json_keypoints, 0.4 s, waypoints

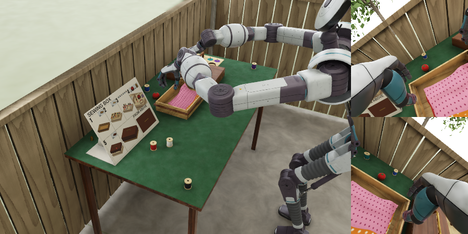R 898 -145 170, 0 0 -100, 100 -1 0, 50, tips 21 23 153, 30 93 155, 6 93 155. L 901 117 176, 0 -1 -100, -100 1 0, 50, tips 21 -23 153, 30 -93 155, 6 -93 154. Base. Camera 117 1625 1158, 36 -73 -58, -89 -45 1
{"right": {"points": [897.9, -144.2, 289.8, 862.8, -144.2, 169.8, 932.5, -145.2, 169.7], "thumb": [20.7, 23.2, 153.3], "index": [30.3, 93.3, 154.7], "middle": [5.8, 93.3, 154.9]}, "left": {"points": [900.8, 117.8, 295.9, 865.8, 117.2, 175.9, 935.7, 116.8, 175.9], "thumb": [20.9, -23.0, 153.1], "index": [29.7, -93.3, 154.6], "middle": [5.7, -93.4, 154.5]}, "base": [0.0, 0.0, 0.000]}

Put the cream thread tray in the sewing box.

{"right": {"points": [898.5, -144.1, 289.2, 863.1, -144.2, 169.3, 933.1, -145.2, 169.1], "thumb": [20.9, 22.9, 153.4], "index": [30.3, 93.4, 154.7], "middle": [5.8, 93.4, 154.8]}, "left": {"points": [901.4, 117.7, 295.3, 866.1, 117.1, 175.4, 936.4, 116.6, 175.3], "thumb": [21.1, -22.7, 153.2], "index": [29.7, -93.4, 154.6], "middle": [5.8, -93.5, 154.4]}, "base": [49.0, -19.4, -0.002]}
